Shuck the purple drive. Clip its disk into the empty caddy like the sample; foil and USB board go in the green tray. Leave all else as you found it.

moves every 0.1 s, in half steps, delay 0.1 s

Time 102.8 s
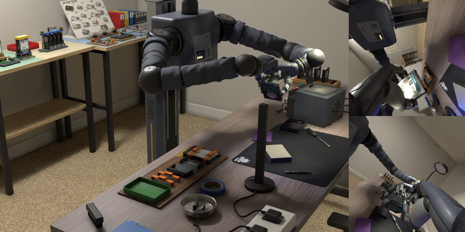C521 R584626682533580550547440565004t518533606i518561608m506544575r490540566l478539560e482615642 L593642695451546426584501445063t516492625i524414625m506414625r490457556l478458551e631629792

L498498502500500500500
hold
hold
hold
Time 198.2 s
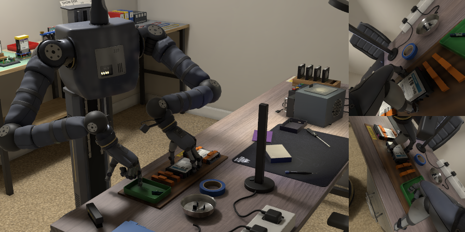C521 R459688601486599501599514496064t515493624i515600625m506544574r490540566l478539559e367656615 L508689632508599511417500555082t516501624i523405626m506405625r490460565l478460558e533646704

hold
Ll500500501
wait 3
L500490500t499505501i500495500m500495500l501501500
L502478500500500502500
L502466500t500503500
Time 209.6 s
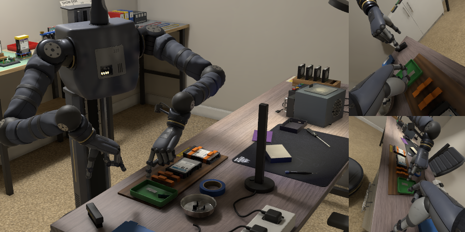C521 R450668579500600500591500542067t515490624i515600626m506544574r490540566l478539559e370648609 L493679604511599495567496574000t532422594i529390621m506460564r490463559l478462555e536629696

hold
Lt500505507i498500501
Lt498527524i494501502m500499503r500499501
Lt491556531i489503502m500498506r500500502l501500501
Lt487571521i490504502m501499506r500499505l501500502
Lt485563505i493503501m501499505l501499504
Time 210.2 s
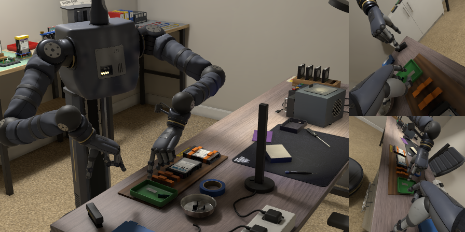C521 R450668579500600500591500542067t515490624i515600626m506544574r490540566l478539559e370648609 L493679604511599495567496574009t530449619i522391623m506459567r490462560l478462555e536629696

Lt490538496m500498505
Lr500499501
Lr500499501
L500500500500498500500t500499501i500502501r500499501
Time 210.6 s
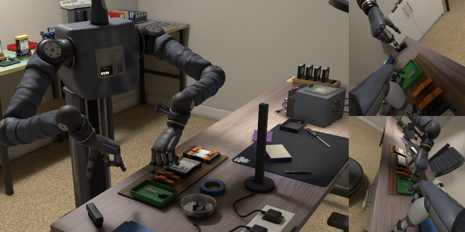C521 R450668579500600500591500542067t515490624i515600626m506544574r490540566l478539559e370648609 L493679604511599495567496574070t515511623i515394624m506457574r490461564l479461559e536629696

L500500502500480502500t500498501r500499501
L498500504500456504500r500499501
L496500504500446504500r500499501
L496500504500444504500
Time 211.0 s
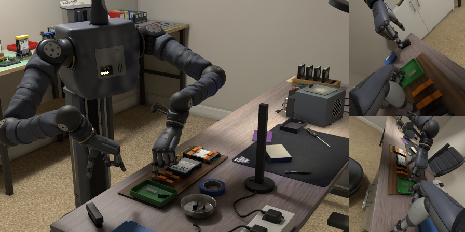C521 R450668579500600500591500542067t515490624i515600626m506544574r490540566l478539559e370648609 L493679604510599497553497585069t515510624i515397625m506457574r490460565l479461559e537630697

L498500504500444504500
L498500504500444504500e491506493
L496500504500444504500
L496500504498444504500
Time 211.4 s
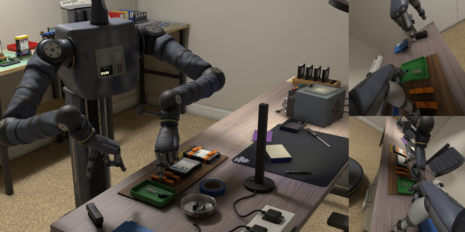C521 R450668579500600500591500542067t515490624i515600626m506544574r490540566l478539559e370648609 L492679606508600501514498599068t515510624i515397625m506457574r490460566l479461559e536632697

L499502506498444504500
L499500506498444502500
L498500504498444502500
L496500504498444502500e471510475
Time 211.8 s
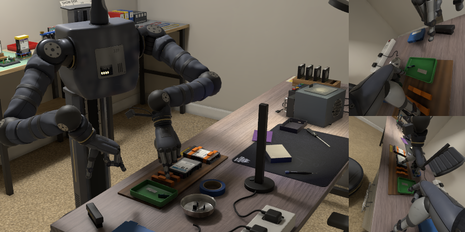C521 R450668579500600500591500542067t515490624i515600626m506544574r490540566l478539559e370648609 L492679607504600503471499596068t515510624i515397625m506457574r490460566l479461559e532635694

L497502506498444502500
L499502506498444502500
L498500504496444502500
L496500504496446500500
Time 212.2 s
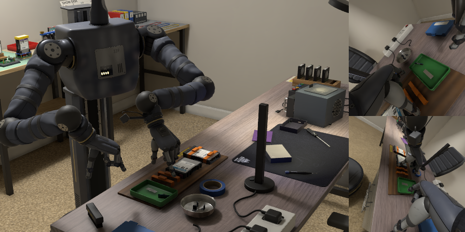C521 R450668579500600500591500542067t515490624i515600626m506544574r490540566l478539559e370648609 L491679608501600502434499575068t515510624i515397625m506457574r490460566l479461559e525639689

L496500504498466500500
hold
hold
L500514500e500498500
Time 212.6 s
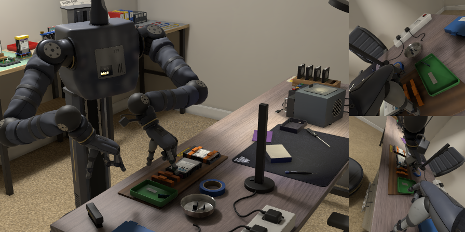C521 R450668579500600500591500542067t515490624i515600626m506544574r490540566l478539559e370648609 L491679609500600500417500555068t515510624i515397625m506457574r490460566l479461559e520641686

L500528498
L500530500
L498528500
L500524500
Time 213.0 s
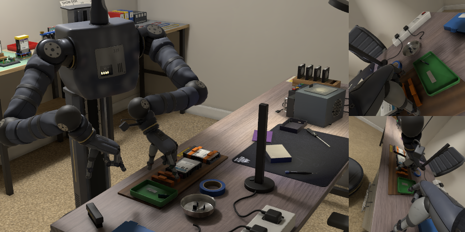C521 R450668579500600500591500542067t515490624i515600626m506544574r490540566l478539559e370648609 L491684608500600500417500555068t515510624i515397625m506457574r490460566l479461559e519642687

L500520500
L500516500
L500516500
L500510500
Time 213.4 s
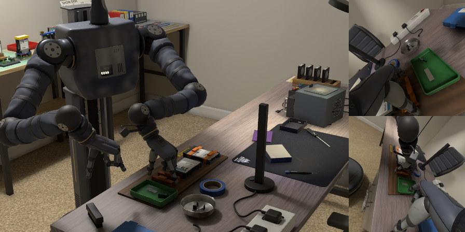C521 R450668579500600500591500542067t515490624i515600626m506544574r490540566l478539559e370648609 L491689608500600500417500556068t515510624i515397625m506457574r490460566l479461559e518644687

hold
hold
Lt500490501i499508501
Lt500487501i499512501
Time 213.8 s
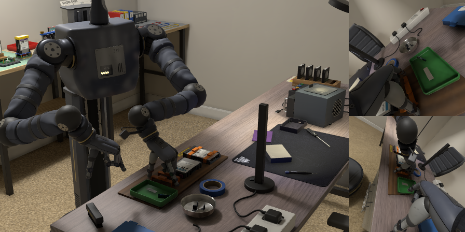C521 R450668579500600500591500542067t515490624i515600626m506544574r490540566l478539559e370648609 L491690608500600500417500555067t515509624i515398625m506457574r490460566l479461559e518644688

L500500502t500489500
Lt500497501i501503501
Lt500481502i501515503m500500497r500500498l500499498
L500500500t501466499i502533501r500500497l501500497
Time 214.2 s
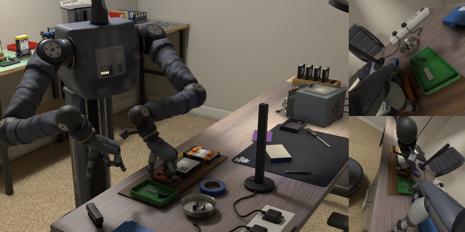C521 R450668579500600500591500542067t515490624i515600626m506544574r490540566l478539559e370648609 L491690608500600500417500555056t515501625i515405627m506457574r490460566l479461559e518644688

Lt502460497i502540499m500500497r500500497l501499497
Li502538499m500500497r500500497l501499498
Lt502459497i502536499m500500497r500500497l500500498
Li502537499m500500497r500500497l500500498
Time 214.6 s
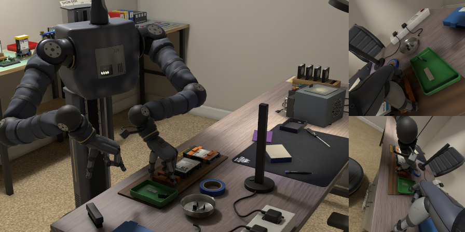C521 R450668579500600500591500542067t515490624i515600626m506544574r490540566l478539559e370648609 L491689608500600500417500555054t515501625i515407627m506457570r490460562l479460556e518644688

Li502537499m500500497r500500497l500500498
L498498500
L498486500i503537499m501500497r500499498l500499498
L500470504
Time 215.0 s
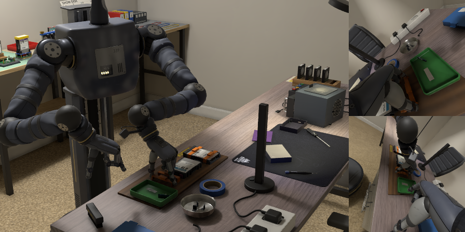C521 R450668579500600500591500542067t515490624i515600626m506544574r490540566l478539559e370648609 L491689608500600500417500555054t515500625i514407627m506457567r490460559l479460553e518644688

L505454507i502536499m500499497r499499498
L519458522e529482509
L538476546t503458496i502536498r500499499l500499499e548490533
L552492562
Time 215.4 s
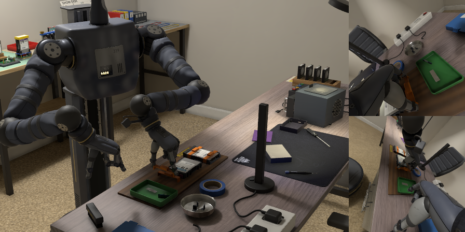C521 R449668579500600500591500542067t515490624i515600626m506544574r490540566l478539559e370648609 L493681612500600500417500556054t515501625i515408627m506456563r490459557l478459552e522641688

L554498566
L543508555t503460497m500499500r499499499
L526520533
L512520515
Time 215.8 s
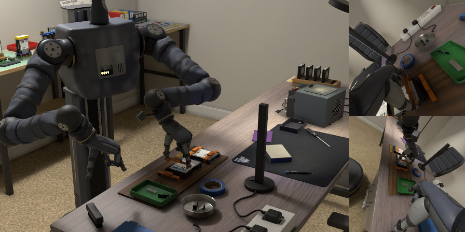C521 R450668579500600500591500542067t515490624i515600626m506544574r490540566l478539559e370648609 L504681625500600500417500555054t515499625i516407627m506455563r490458556l478458551e533643701

L505510505
hold
hold
hold
L498502500
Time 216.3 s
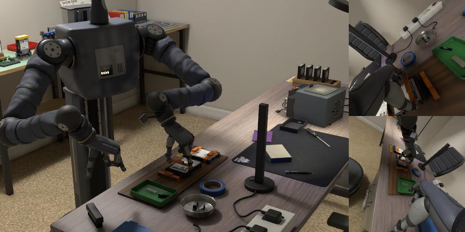C521 R450668579500600500591500542067t515490624i515600626m506544574r490540566l478539559e370648609 L505683626500600500417500556054t515499625i516407627m506455563r489457556l478458551e534644703

L498504500500498500500
L498504502500498502500
L496504502500498502500
L496506502
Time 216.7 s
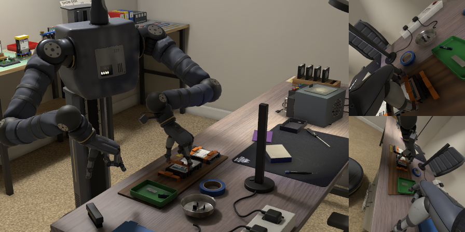C521 R450668579500600500591500542067t515490624i515600626m506544574r490540566l478539559e370648609 L504684626499600500416499555054t515499625i516407627m506455563r489457556l478458551e534644703

L498508500
L500510500
L500510500
L500510500
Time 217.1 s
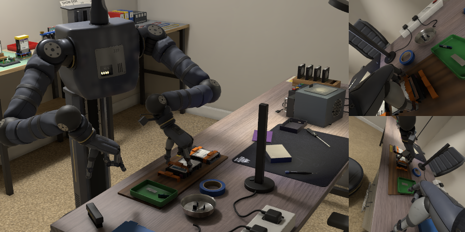C521 R450668579500600500591500542067t515490624i515600626m506544574r490540566l478539559e370648609 L504686626499600500416499554054t515499625i516407627m506455563r489457556l478458551e533645703

L498510500
L498508500
Le504496500
hold
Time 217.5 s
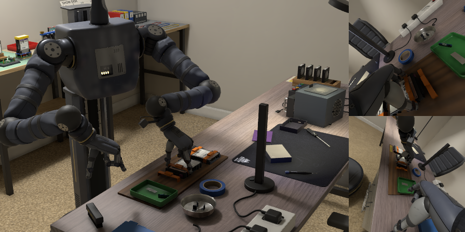C521 R450668579500600500591500542067t515490624i515600626m506544574r490540566l478539559e370648609 L504688626499600500416499554054t515499625i516407627m506455563r489457556l478458551e533646704

L500498500
hold
Lt502480500i500519501
Lt499500500i500501500
Lt500502500i500499500
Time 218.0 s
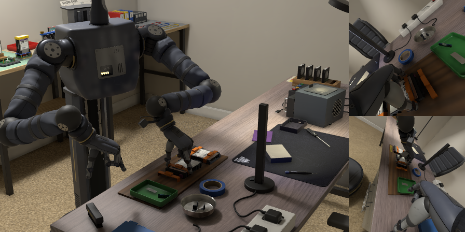C521 R450668579500600500591500542067t515490624i515600626m506544574r490540566l478539559e370648609 L504688626499600500416499554054t515499625i515406627m506455563r489457556l478458551e533645704

Lt500502501i500498500
Lt500502501i500498500
Lt500501500
hold
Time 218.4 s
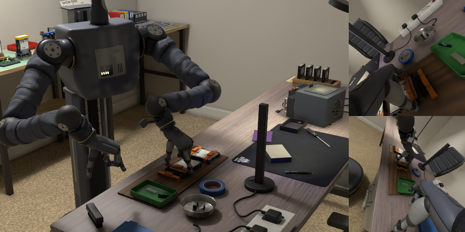C521 R450668579500600500591500542067t515490624i515600626m506544574r490540566l478539559e370648609 L504688626499600500416499554059t514503626i515403626m506455563r489457556l478458551e533645703

Lt500503500i500499500m500501502r500501501l500501501
Lt500504499i500497499m500501505r501503503l500500503
Lt501505499i500496499m500500506r500502506l501502505
Lt501504499i500496499m500500506l501501503
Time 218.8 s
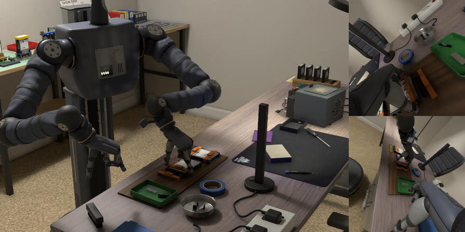C521 R450668579500600500591500542067t515490624i515600626m506544574r490540566l478539559e370648609 L504688626499600500416499554063t514506625i515402626m506456567r490460558l478459553e533645703

Lm500500505r500500503l501502505
Li500497499m500501504r500500502
Lt500501500m500501503r500500502
L500498500r500500502
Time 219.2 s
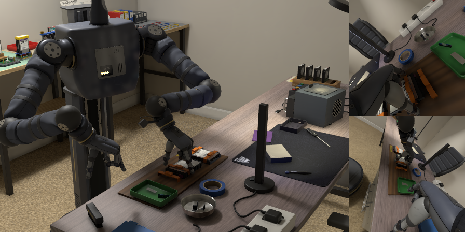C521 R450668579500600500591500542067t515490624i515600626m506544574r490540566l478539559e370648609 L504688626499600500416499554068t515509624i515398625m506456573r490460563l479461558e533645703

L500494500r500500502l500500501
L500486500r500500502
L500480500
L498468498
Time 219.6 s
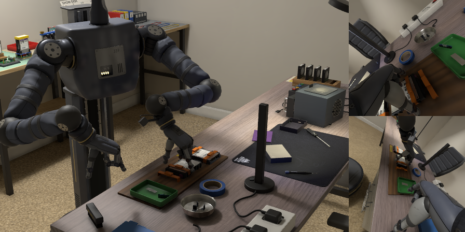C521 R450668579500600500591500542067t515490624i515600626m506544574r490540566l478539559e370648609 L504686626499600500416499554068t515510624i515398625m506457574r490460565l478461560e533645703

L496452496
L481460476
L453490443500502498500e457488441
L451508441e453492443
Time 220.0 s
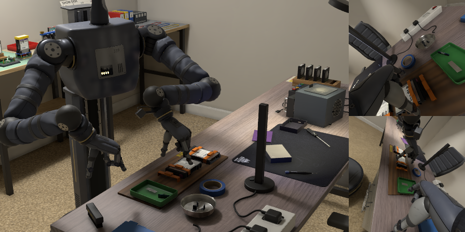C521 R450668579500600500591500542067t515490624i515600626m506544574r490540566l478539559e370648609 L501678622499600500416499554068t515510624i515398625m506457574r490460566l478461560e532642699

L474506469
hold
hold
hold
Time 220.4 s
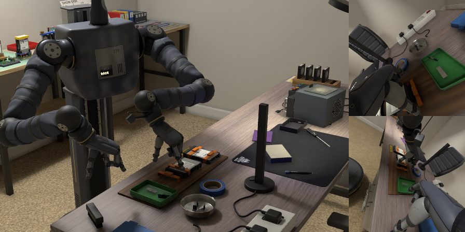C521 R450668579500600500591500542067t515490624i515600626m506544574r490540566l478539559e370648609 L496679616500600500416500555068t515510624i515398625m506457574r490460566l478461560e526641692

hold
hold
L500500500
L500500500
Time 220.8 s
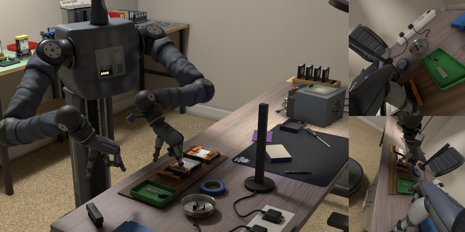C521 R450668579500600500591500542067t515490624i515600626m506544574r490540566l478539559e370648609 L496679616500600500416500555068t515510624i515398625m506457574r490460566l478461560e526641692

hold
hold
L500514500
L500528500
L500530500
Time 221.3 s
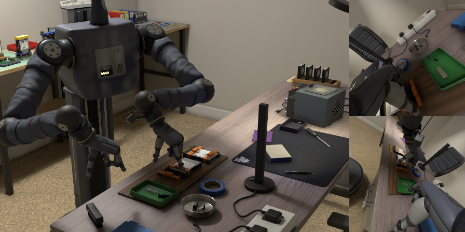C521 R450668579500600500591500542067t515490624i515600626m506544574r490540566l478539559e370648609 L495681616500600500417500555068t515510624i515398625m506457574r490460566l478461560e526642692

L498526498
L498522500
L500520500
L502518500
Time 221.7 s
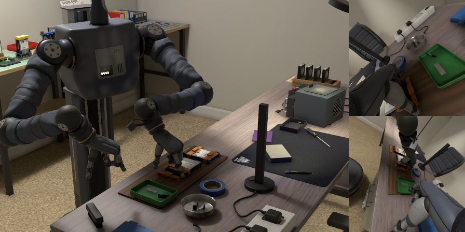C521 R450668579500600500591500542067t515490624i515600626m506544574r490540566l478539559e370648609 L495687616500600500416500555068t515510624i515398625m506457574r490460566l478461560e525644693

L500516500
hold
L500502500
L500500500
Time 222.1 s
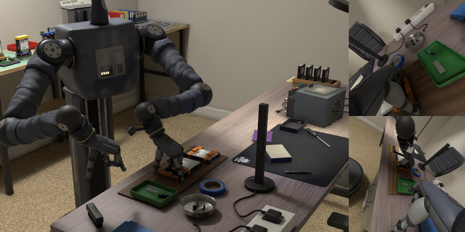C521 R450668579500600500591500542067t515490624i515600626m506544574r490540566l478539559e370648609 L495690616500600500416500555068t515510624i515398625m506457574r490460566l478461560e524646694

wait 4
L500498502
hold
hold
hold
Lt500490501i500508501
Lt500487501i500512501
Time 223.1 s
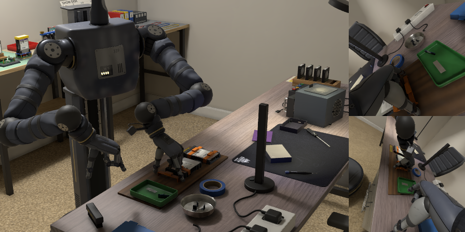C521 R450668579500600500591500542067t515490624i515600626m506544574r490540566l478539559e370648609 L495690616500600500416500555067t515509624i515398625m506457574r490460566l478461560e524646694

Lt500488500
Lt500497501i500501500
Lt500481502i500516503m500500497r500499498l501499498
Lt501466499i501534501r500500497
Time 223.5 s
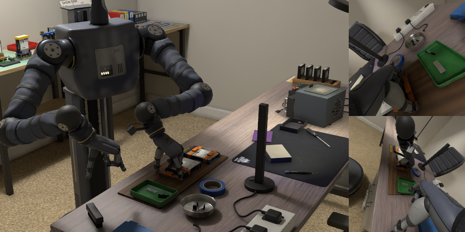C521 R450668579500600500591500542067t515490624i515600626m506544574r490540566l478539559e370648609 L495690616500600500416500555055t515500625i515405626m506457574r490460566l478461560e524646694

Lt502461497i503540498m500500497r500500497l501500497
Li503540498m500500497r500500497l500500498
Lt502461496m500500497r500500497l500500498
Lm500500497r500500497l500500498
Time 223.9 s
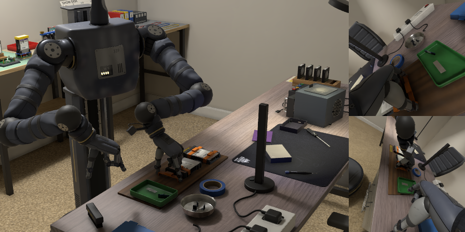C521 R450668579500600500591500542067t515490624i515600626m506544574r490540566l478539559e370648609 L495690616500600500416500555053t515499625i516407627m506457570r490460562l479460556e524646694

Lm500500497r500500497l501499498
L500494500
L500486500m500500497r500499498l500499498
L500470502
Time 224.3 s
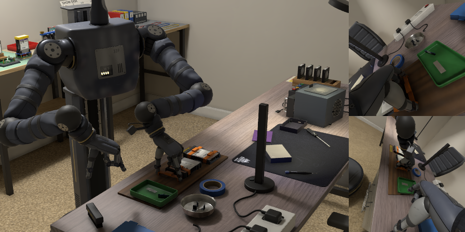C521 R450668579500600500591500542067t515490624i515600626m506544574r490540566l478539559e370648609 L495689616500600500416500555053t515499625i516407627m506457566r490460559l479459554e524646694

L505456505
L516460520m500499498r500499498l500499498e525480509
L533478544
L547492559
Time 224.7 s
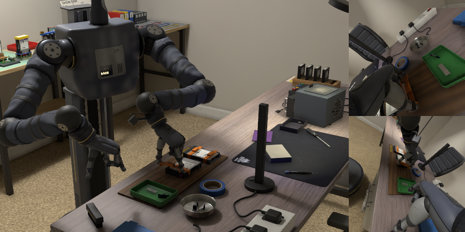C521 R449668579500600500591500542067t515490624i515600626m506544574r490540566l478539559e370648609 L498681619500600500417500555053t515499625i516407627m506456563r490459557l478458552e527642694

L550498565m500499500r499498499
L548500565
L548500565e544494567
L540506552e535492556
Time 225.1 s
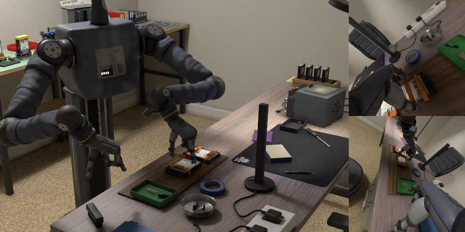C521 R450668579500600500591500542067t515490624i515600626m506544574r490540566l478539559e370648609 L509681633500600499416500555054t515499625i516407627m506455563r490457555l478458551e538643708

L526518531
L512522515
hold
hold
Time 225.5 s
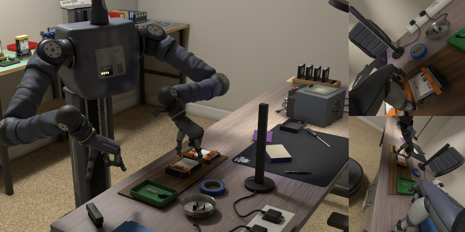C521 R450668579500600500591500542067t515490624i515600626m506544574r490540566l478539559e370648609 L514684640500600500416500555054t515499625i516407627m506455563r490457555l478458551e543643717

hold
hold
L498500500
L498502500502498502500
L498504500
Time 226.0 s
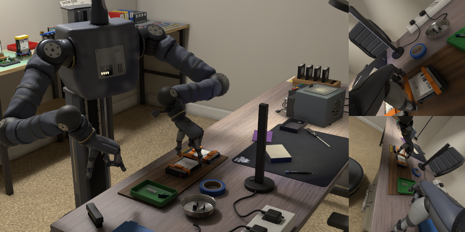C521 R450668579500600500591500542067t515490624i515600626m506544574r490540566l478539559e370648609 L513684640500600500416500555054t515499625i516407627m506455563r490457555l478458551e542643717

L498506500500498502500
L498508502
L500508502
L500508500t503460497
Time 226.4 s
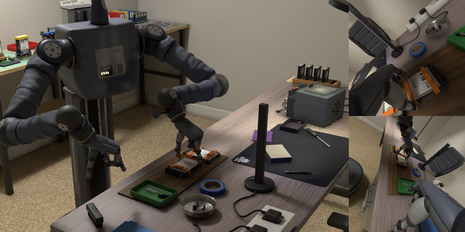C521 R450668579500600500591500542067t515490624i515600626m506544574r490540566l478539559e370648609 L513685640498600501416498554054t515499625i516407627m506455563r490457555l478458551e542644717

L500510500
L500510500
L500510500
L498506500
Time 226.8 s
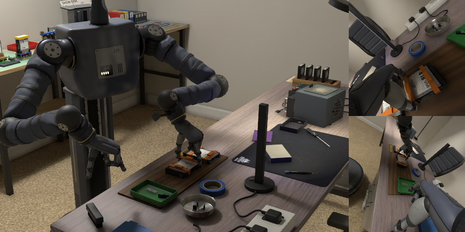C521 R450668579500600500591500542067t515490624i515600626m506544574r490540566l478539559e370648609 L513687640498600501416498554054t515500625i516407627m506455563r490457555l478458551e542645717

L498502500
hold
L500500500
hold
Lt501480500i500519501
Lt500499500i500501500
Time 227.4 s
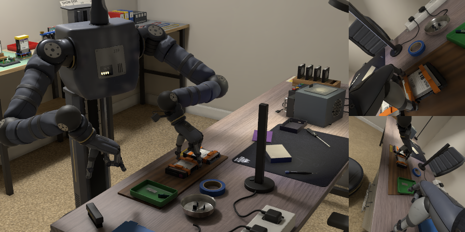C521 R450668579500600500591500542067t515490624i515600626m506544574r490540566l478539559e370648609 L513688640498600501416498554054t515500625i515407627m506455563r490457555l478458551e541645718

Lt500501500i500499500
hold
L500498500
hold
L500492500
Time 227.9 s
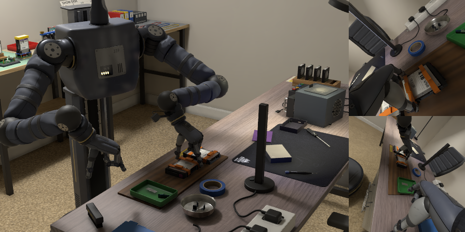C521 R450668579500600500591500542067t515490624i515600626m506544574r490540566l478539559e370648609 L513688640498600501416498554058t515502625i515404627m506455563r490457555l478458551e541645717

L500484500i500503501
L500478500t500498501
L500476500
L498474502t500496501
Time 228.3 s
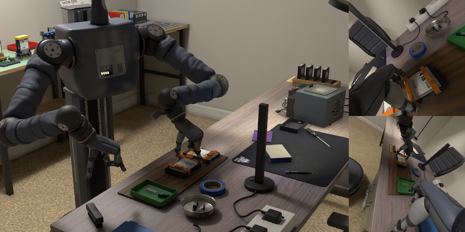C521 R450668579500600500591500542067t515490624i515600626m506544574r490540566l478539559e370648609 L513685640498600501416498554058t515503625i515406627m506455563r490457555l478458551e542644717

L498474502t501500500i500495499m500502511r500503510l501503509
L500480500t500493501i500503500m500502510r500503509l501503507
L502490500t500484502i500513502m500500504r500501504l501501503
Lt500480501i500518502m500500497r500500497l501499497
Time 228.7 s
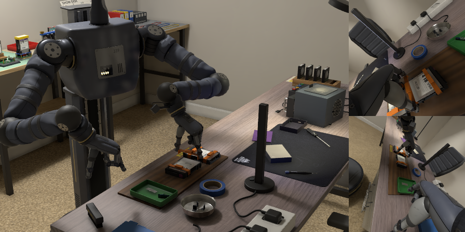C521 R450668579500600500591500542067t515490624i515600626m506544574r490540566l478539559e370648609 L513680640498600500416498554057t515502625i515405627m506457571r490460563l479461557e542642716

L500500500t500488501i500510501
Lt501488501i501512502m500500497r500500497l500500498
Li501511502m500500499l500500499
Lt500494501i502505501m500501510r500499500
